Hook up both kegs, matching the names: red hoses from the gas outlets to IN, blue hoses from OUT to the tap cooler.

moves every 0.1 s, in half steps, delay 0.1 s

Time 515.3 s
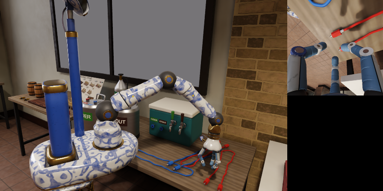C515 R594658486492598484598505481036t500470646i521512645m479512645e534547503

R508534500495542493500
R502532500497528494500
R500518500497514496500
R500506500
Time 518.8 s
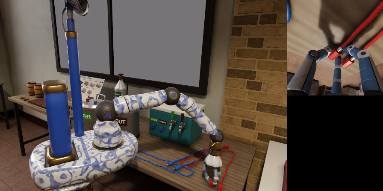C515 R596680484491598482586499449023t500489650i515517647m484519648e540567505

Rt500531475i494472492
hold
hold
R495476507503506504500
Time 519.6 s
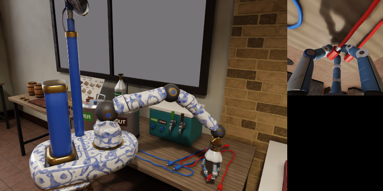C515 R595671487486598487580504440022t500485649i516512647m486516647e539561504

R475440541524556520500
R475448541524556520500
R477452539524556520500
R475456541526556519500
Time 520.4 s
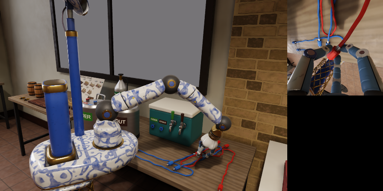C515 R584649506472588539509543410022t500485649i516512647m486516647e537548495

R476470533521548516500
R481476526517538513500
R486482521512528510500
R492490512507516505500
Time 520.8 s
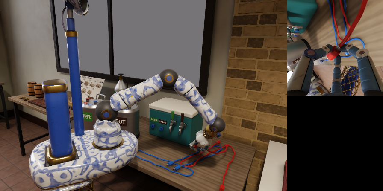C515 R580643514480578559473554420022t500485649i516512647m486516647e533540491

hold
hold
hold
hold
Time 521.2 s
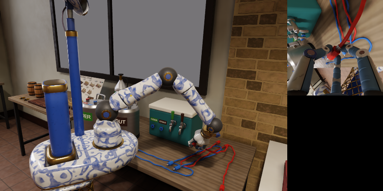C515 R579642516483576563466556424022t500485649i516512647m486516647e532538490

B499503500
B498508500
B497514500
B495519500
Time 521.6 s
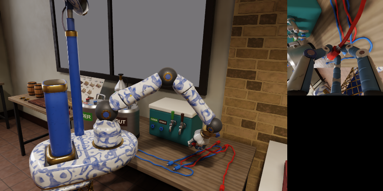C515 R578642516483576563467556424022t500485649i516512648m486516647e531539491

B494524500
B492529500
B491534500
B490538500
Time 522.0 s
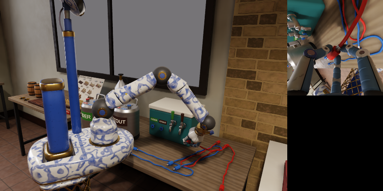C515 R571642524483576563467556424022t500485649i516512648m486516647e525539499

B490542500
B489546500
B488549500
B487551500
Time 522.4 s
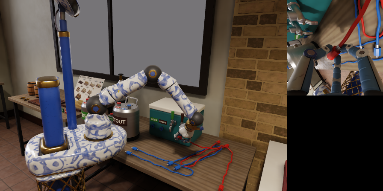C515 R560642538483576563467556424022t500485649i516512648m486516647e513539513

B487552500
B487552499
B487552499
B487553500
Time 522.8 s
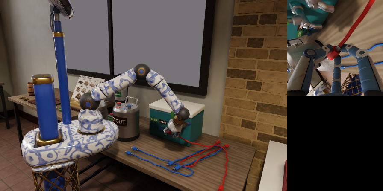C515 R545642555483576563467555424022t500485649i516512647m486516647e499539530

B487552500
B487550500
B488548500
B489544500
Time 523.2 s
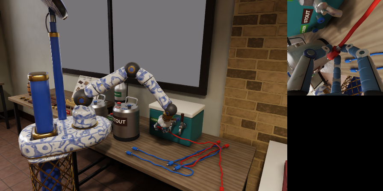C515 R531642572483576563466555424022t500485649i516512647m486516647e484539547

R502500500 B489542500
B490538500
B491534500
B493528500
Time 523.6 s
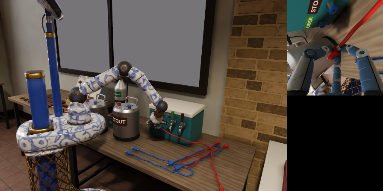C515 R519642587483576563466555424022t500485649i516512647m486516647e473539561

B494524500
B496518500
B497513500
B498507500
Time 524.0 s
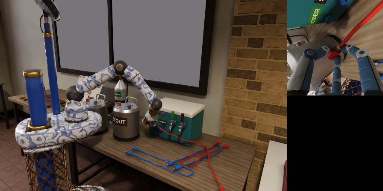C515 R512642595483576563466555424022t500485649i516512647m486516647e466539569

hold
hold
hold
hold
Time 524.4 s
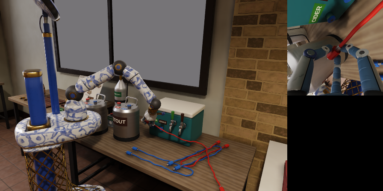C515 R511642596483576563466555424022t500485649i516512647m486516647e464539571

R493488497500514500500
R489478494500532500500
R480468490500550498500
R476466490500560498500
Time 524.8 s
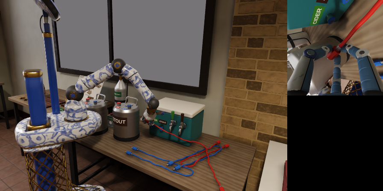C515 R510640596490576564458555428022t500485649i516512647m486516647e462534570

R473456495499564496500
R473442505497564493500
R472418522495560487500
R474398536492552481500
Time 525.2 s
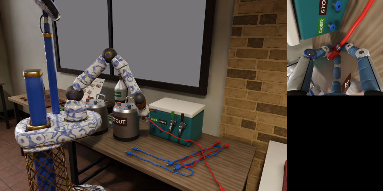C515 R506631595522576561433557453021t500484649i516511648m487516647e447517570

R479388547490538478500
R482388556488524478500
R487396568485512476500
R489404580485506474500
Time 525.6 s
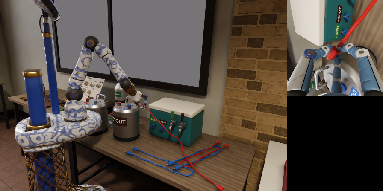C515 R502609604549574545431565469021t500484649i516511648m487516647e419501572

R487420592483496475500
R489434600481488477500
R491456589484484481500
R490474575487484486500e494502524
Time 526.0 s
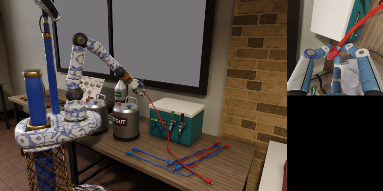C515 R500592622562569537444572459021t500484649i516511648m486516647e404497571

R491484569488482488500e495504536
R490488575485480487500e496504542
R487490578481480487500e497506539
R470490589472482483500
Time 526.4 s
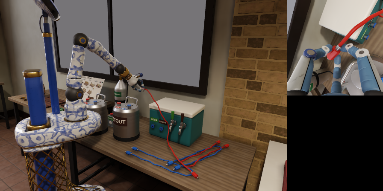C515 R499588637563568538456572445021t500484649i516511648m486515647e404498578

R453488603461484479500
R432488603450492473500
R419492585442504473500
R409492565440514473500
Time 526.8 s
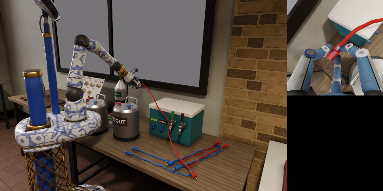C515 R490586657569567527472559424021t500485649i516511648m486515647e401500589

R404496551442522473500
R406500539444526472500
R406506530444528472500e453570615
R407516526444530472500
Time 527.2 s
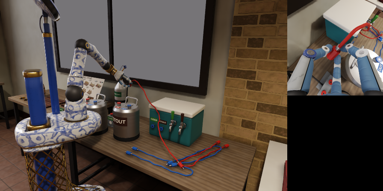C515 R471584667582556490470528409021t500484649i516511648m486515647e395508608

R409526524446528472500
R418548520450526473500
R429566514457522476500
R454570507473514485500
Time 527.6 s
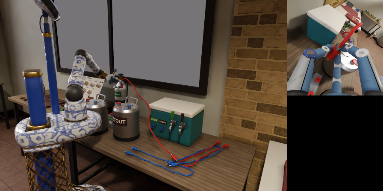C515 R452589671585529456454501411021t500484649i516511648m486516647e385528631

R478560500486508492500
R495536497
hold
hold
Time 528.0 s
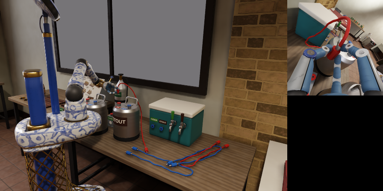C515 R446601672583517447448492415021t500484649i516511648m487516647e382543640

hold
hold
hold
hold
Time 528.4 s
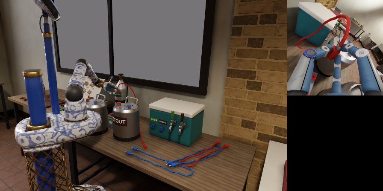C515 R446601672583517447448492415021t500484649i517511648m487516647e383543640

R502498500
hold
hold
hold
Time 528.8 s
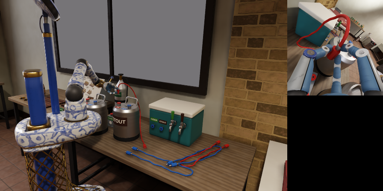C515 R446601672583517447448493415021t500484649i517511648m487516647e383543640

hold
hold
hold
hold
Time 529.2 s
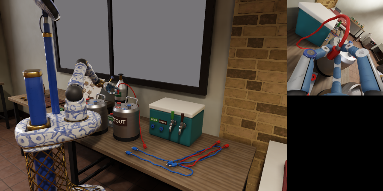C515 R446601672583517447448493415021t500484649i517511648m487516647e383543640

hold
R501524494499498496500
R500554488501496494500
R499584486503494493500
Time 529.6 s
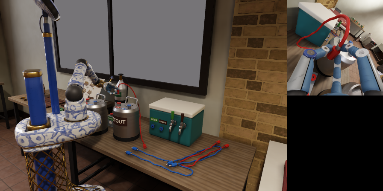C515 R446602672584516448448493415021t500484649i517511648m487516647e383543640

R497600486503496495500e486558521
R498594490502498498500
R497580493
R497568493
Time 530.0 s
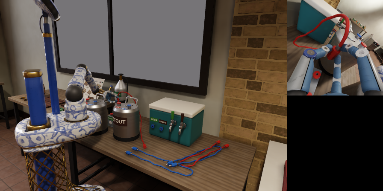C515 R446621669586514450450496413021t500485649i517511648m487516647e380555644

R497562494
R497552496
R497546496
R497536496
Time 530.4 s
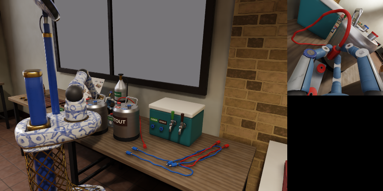C515 R445634668586514450450496413021t500485649i517511648m487516647e381564647

R499524496
R500512498
R500504500502498500500
hold
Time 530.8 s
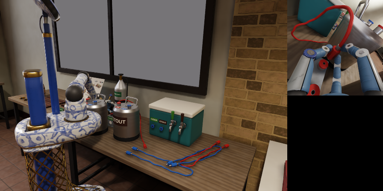C515 R445640668586514451451496413021t500485649i517511648m487516647e381569648

R500498500500500500500
hold
hold
R502506500498500502500
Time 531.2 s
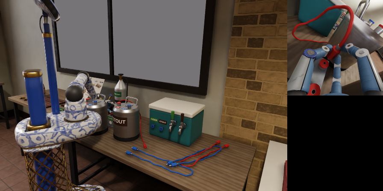C515 R445640668586514451451496413021t500485649i517511648m487516647e381569648

R503514504497500507500
R501518506496500509500
R501518504498500509500
R500516500501500504500
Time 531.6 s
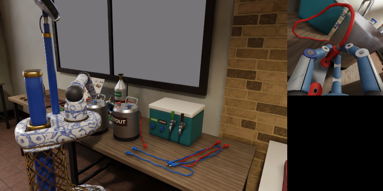C515 R445643668585517451451493413021t500485649i517511648m486516647e382570648

R500510498506500499500
R497508496507500497500
R497506496507500495500
R500510498506500497500
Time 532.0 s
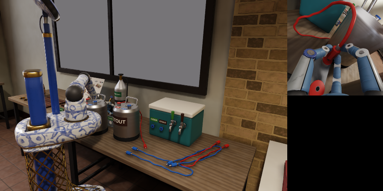C515 R445646668585519451451495413021t500485649i517511648m486516647e382571648

R500512500
R500514500506500497500
R500516500511500494500
R500518500513500493500
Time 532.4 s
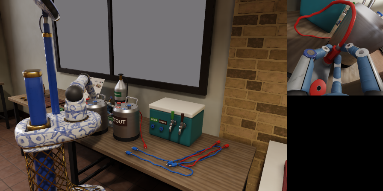C515 R445648668586519452451499413021t500485648i517511648m487516647e382572648

R500520498515500493500
R500522500515500493500e487514498
R498524500513500493500e484520499
R498520498509500496500e490514500
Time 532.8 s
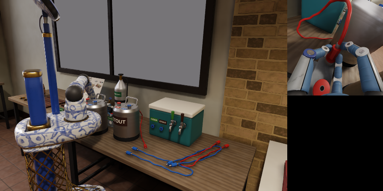C515 R445650668587518454451511413022t500484649i520507648m492517645e380574648

R500514500
hold
hold
R500500500486500511500
